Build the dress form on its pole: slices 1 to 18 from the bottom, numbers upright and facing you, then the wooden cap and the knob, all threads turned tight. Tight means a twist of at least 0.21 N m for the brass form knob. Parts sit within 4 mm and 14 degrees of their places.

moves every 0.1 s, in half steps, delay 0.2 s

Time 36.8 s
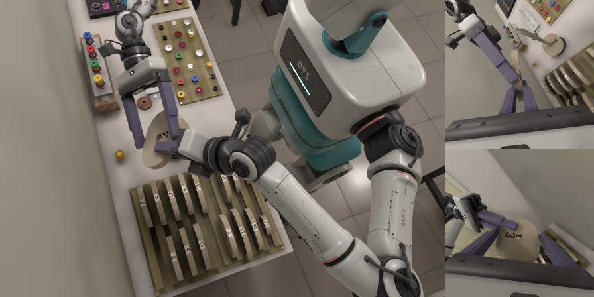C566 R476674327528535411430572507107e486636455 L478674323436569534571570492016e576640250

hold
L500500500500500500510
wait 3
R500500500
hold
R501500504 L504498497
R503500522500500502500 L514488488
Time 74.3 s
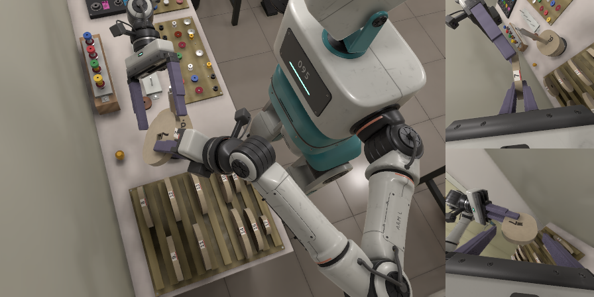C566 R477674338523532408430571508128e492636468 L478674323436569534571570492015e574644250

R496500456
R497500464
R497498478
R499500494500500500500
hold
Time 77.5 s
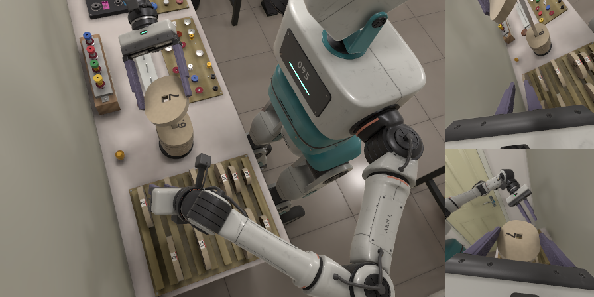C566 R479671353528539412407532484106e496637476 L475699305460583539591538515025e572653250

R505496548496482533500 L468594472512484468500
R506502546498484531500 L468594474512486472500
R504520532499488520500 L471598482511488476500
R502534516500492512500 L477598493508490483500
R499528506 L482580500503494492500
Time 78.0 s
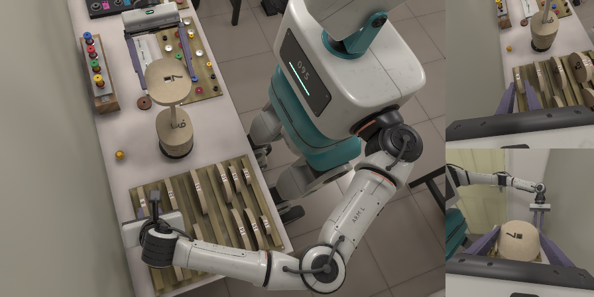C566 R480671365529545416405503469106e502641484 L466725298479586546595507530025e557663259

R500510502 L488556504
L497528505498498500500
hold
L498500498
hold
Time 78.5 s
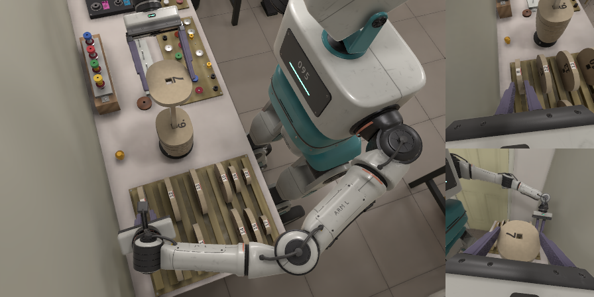C566 R480676367529546416406500467106e503643485 L463741299483586547594500533025e549672268

hold
R502512500e500498500 L499512508
R504524497498500500500e500502502 L496526517
R502532498e498508500 L495536521
R500534500e498510500 L493538521
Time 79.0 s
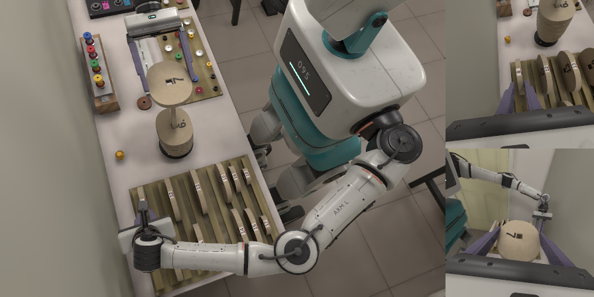C566 R480677367529546416406500467106e503643485 L463743300483587547594500533025e549672268

R500534502 L493536519
R500534500 L494530517500500500487
R498544500 L497520510
R500558500
R500578500
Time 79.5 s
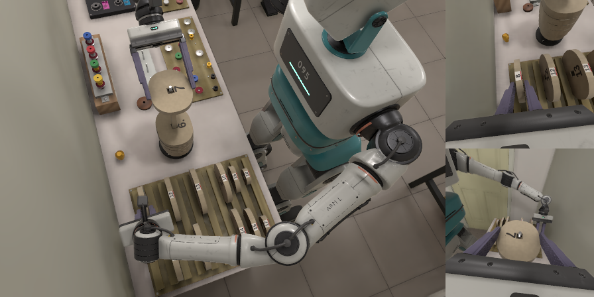C566 R481687366529546416406500467106e502645485 L461752305483587547594500533025e546677272

R500594500500502500500e486526490 L500500498500500500495
R498602500e484526486
R500604500e481532482
R500602500e479538477
R500596500e481538478 Le500502500
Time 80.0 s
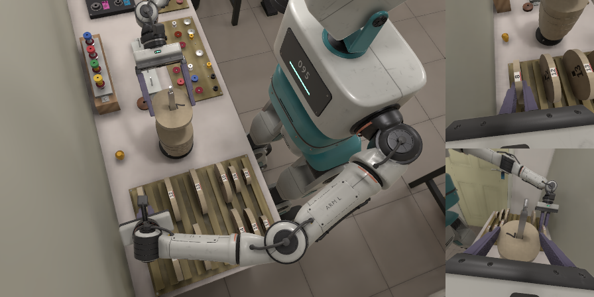C566 R481710366529545416406500467106e499651483 L461752305483587547594500533015e546677273

R500578500e485534480
R500554500
R498532500
R498514500500500500521
R500504500
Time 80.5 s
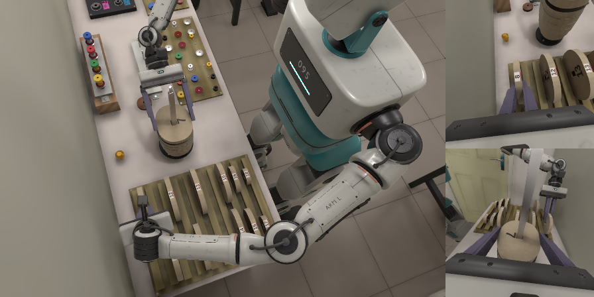C566 R481731366529545416406500467106e495661478 L461752305484587547594500533015e546677273

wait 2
R500500500
hold
R498498502 L498496500
R496486515 L498478500
R490468528500500498496 L498456500
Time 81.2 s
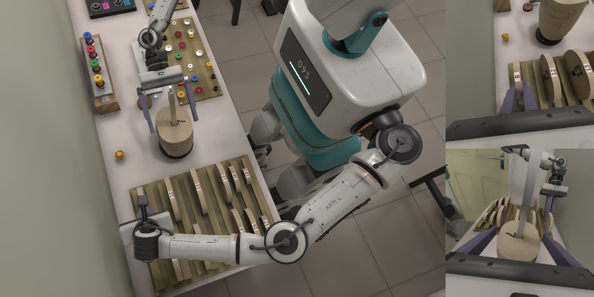C566 R480732366529545416406500467127e494662477 L461752305484587547594500533015e546677273

R485442536501502494500 L500426500
R483422535503506490500 L500404500500500502500
R491420507501510480500 L502394500
R499426476502514471500e502474500 L502392502
R500432460504516467500e492472489 L502394502500502502500e508444487
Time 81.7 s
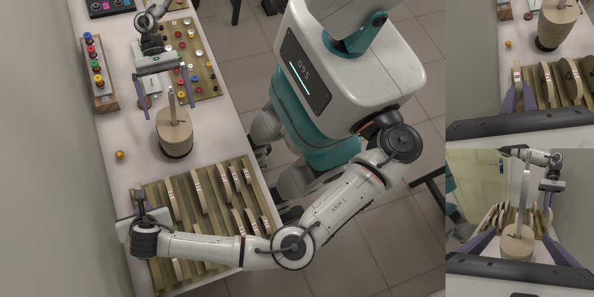C566 R477721373529545416405504470124e499657484 L461737305483587547594501533015e547670269

R502434455504518467500e490476487 L507394505499506508500e513448480
R504434455502518467500e492476487 L514402510498510518500e528458468
R502434455502516469500 L518414516498516527500
R502434455504516469500 L523430517498518529500
R500434456504518467500 L523440519498518531500
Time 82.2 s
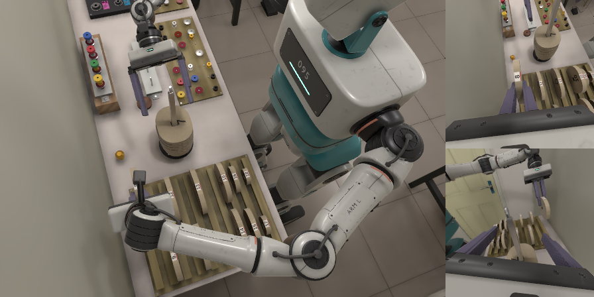C566 R477702364528539412407532485123e498650482 L463709307478586547595508530015e552656263

R502436455504518467500 L525448519498518533500
R502436455502518467500 L525448519498518533500
R502436453502516467500 L523448519496520531500
R499440452502516471500 L523448519496520531500
R497458452501512480500 L523448519498518533500
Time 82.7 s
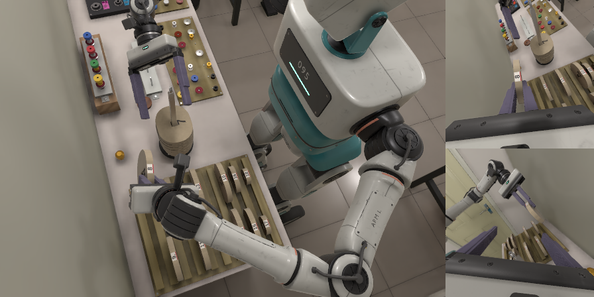C566 R478684352525534409420559501123e496643477 L469692311462578549592537513015e565653254

R498478456501506490500 L525446521498518533500
R496490472499502496500 L526448529496518531500
L525452537496516529500
L518466544498512518500
L512484545501506508500
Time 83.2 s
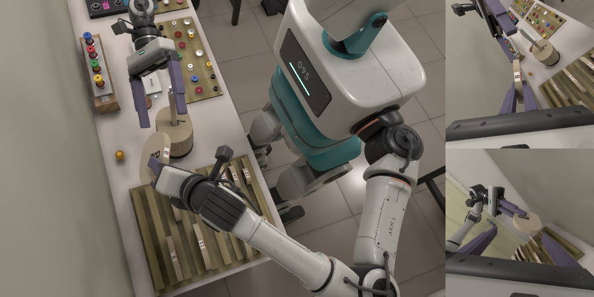C566 R477674340522532408431572508123e493637470 L476678317449567554578563496015e575653248

R500502500 L504496530
hold
hold
hold
R498500482e494488485
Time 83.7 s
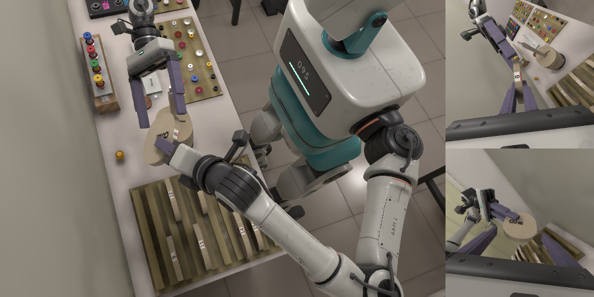C566 R477674340522531408431572508123e492637470 L479673326446562557571570492015e576653248

R495500464
R495500452
R493502450
R494500454
R495500462
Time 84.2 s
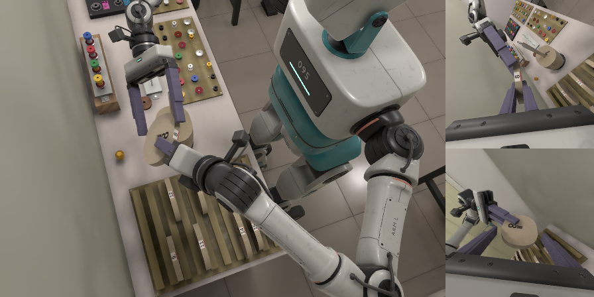C566 R477674334522531408431572508123e490636464 L479673326446562557571570492015e576653248

R497500478
R499500492
hold
R500500500500500500476
hold
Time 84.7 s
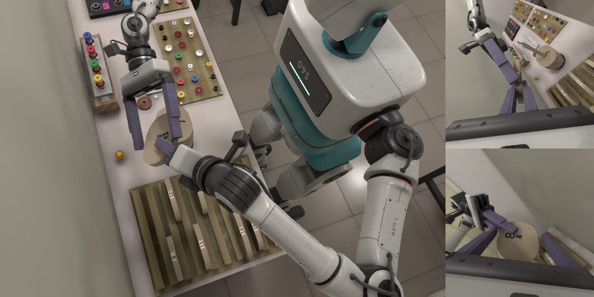C566 R475674326522531408430571508123e487636456 L479673326446562557571570492015e576653248

hold
hold
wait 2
R498500502500500500495
hold
L500498500500500500510
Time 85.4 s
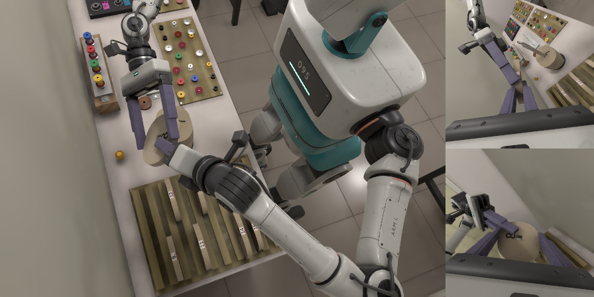C566 R476674326522531408431572507102e487636456 L479674326446562557571570492015e576653248

hold
hold
hold
hold
hold
R502500502 L504500497
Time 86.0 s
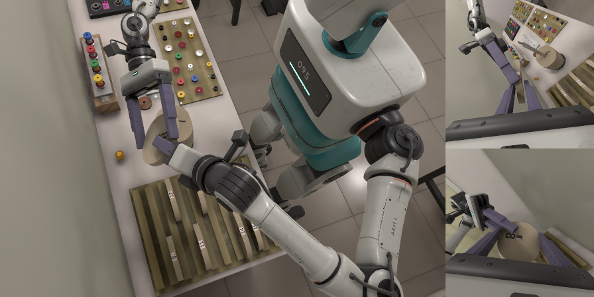C566 R475675326522531408431572508102e487636456 L478673326446562557571570492025e576653248

R502500518 L512490486
R503498536499498504500 L522482469
R507496550498492512500 L531484445497498496500
R509494553497488523500 L536498426497494490500
R507494550498486527500 L523532420497488480500
R506494546498484529500 L510568424496482472500
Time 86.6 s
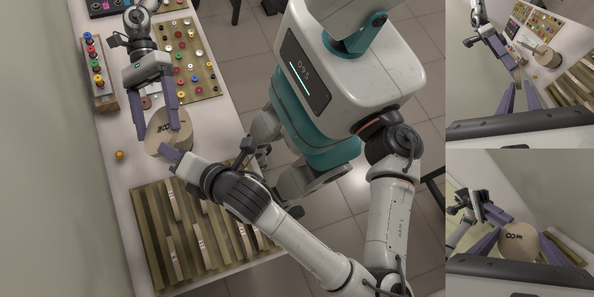C566 R476674333523531408427568505102e489636463 L483671319446563556572569492025e581652246

R504494544498482531500 L502586427494480469500
R504492546496484531500 L500586425494480469500e500500500
R506492546496484529500e520498530 L502586425494480471500
R506492544498484529500 L502584427492480471500
R506494542498484529500 L502584427492480469500
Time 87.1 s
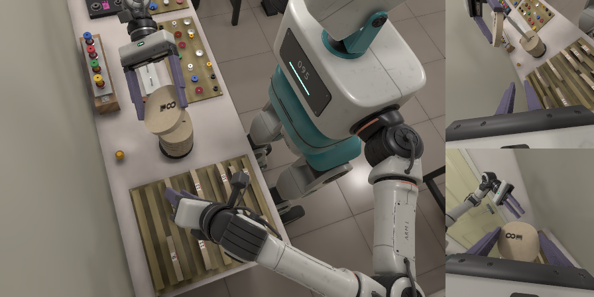C566 R478672346527536410412546492102e494637472 L486687298455577546587550502025e586654245

R504494544498484529500 L502584427492480469500
R504494546496484529500 L504584429494480471500
R504496544496484529500 L504582429494480471500
R506500542498484529500 L504584429492480471500
R505506540498486527500 L503584433492482473500
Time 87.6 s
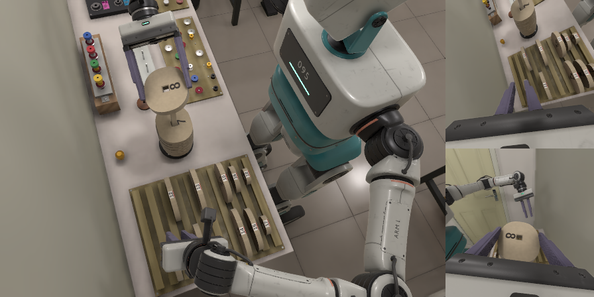C566 R479671358529541413405520478102e499639480 L487710278471590534596524517025e581656246

R504522528498490518500 L501588445493484477500
R502532514499494508500 L501592462495486480500
R501524504 L499578480496492488500
L497556492
R500500500 L498526500
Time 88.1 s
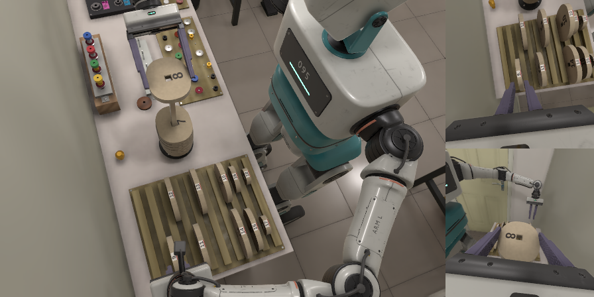C566 R480674367530545416406500467102e503642485 L488734263489596526595502532025e570662251

L500508500498498500500
hold
L500498500500500500500
hold
R502502500 L498502502
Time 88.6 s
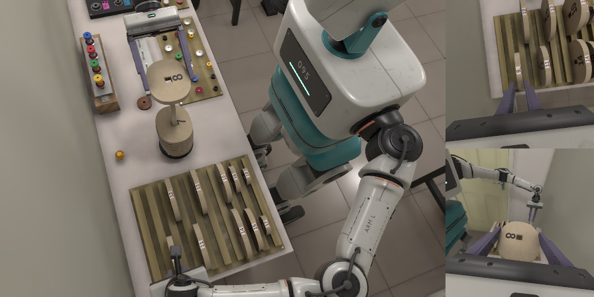C566 R480676367530545416406500467102e503643485 L488741262491596525594500533025e568665252

R503510495500500502500 L499514506
R505520493 L499530510
R505528493 L498540512
R502532498e498502498 L496542513
R498532500 L495540511
R498532500 L497534508500500500487
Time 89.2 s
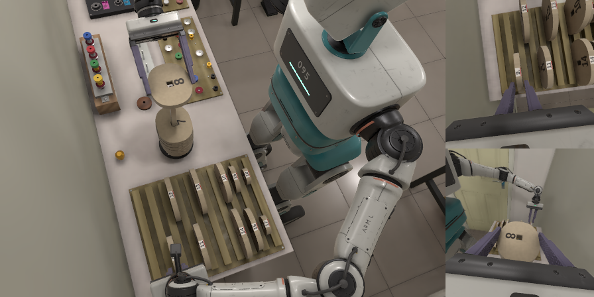C566 R481679365529545416406500467102e502644485 L487747263491596525594500533025e567668253

R500540500 L499520504
R500548500
R500566500 L500502500
R500586500
R500596500e486526490 L500500500500500500495
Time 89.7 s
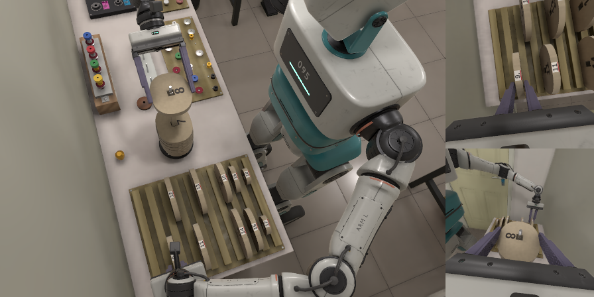C566 R481690365529545416406499467102e501646484 L487753265491596525594500533016e565671255

R500600500e484528486
R500598500e481528480
R498594500
R498574500
R500552500
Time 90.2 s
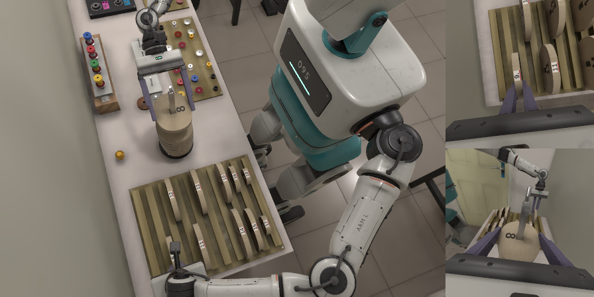C566 R481715365530545416406500467102e497654481 L487753265491596525594500533015e565671254

R500530500
R500514500500500500521
hold
hold
hold
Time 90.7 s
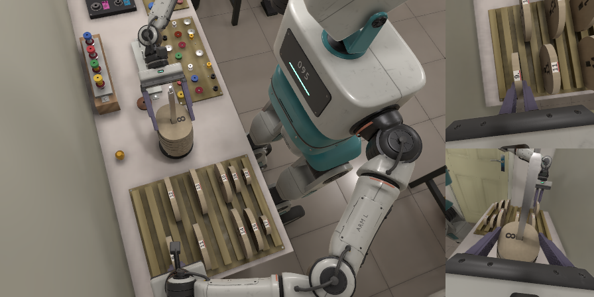C566 R481728365530545416406500467102e495660478 L487753265491596525594500533015e566671254

hold
hold
R498498502 L500498500
R496486515 L500480500
R490468528500502500500 L500454500
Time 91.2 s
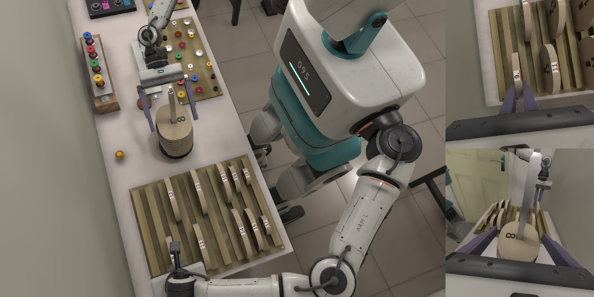C566 R481728366530545416406500467123e495660478 L487753265491596525594500533015e565671254

R485442538501504496497 L500424500
R483424537502506488500 L502402500e509448489
R491422507501510478500 L502392500e505444491
R499432476502514471500 L500390502500500500500e505452493
R500438460504516469500 L497392510501502504500
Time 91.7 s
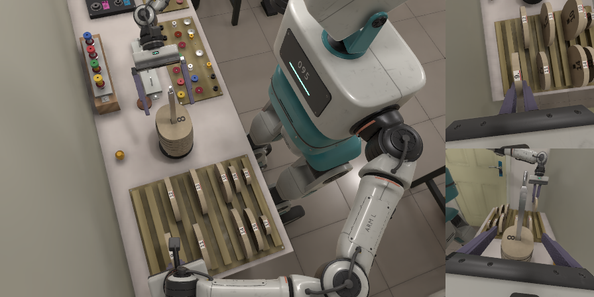C566 R477715373529544415405506471123e500655484 L487735265491596525594501533015e567664252

R500440456502518467500 L495396523499506510500
R502440457502518467500e490474485 L492406544498512518500
R500440458502518467500 L488418558497514525500
R500440458502516467500 L485432569498516531500
R500440458502516467500 L484442573498518533500
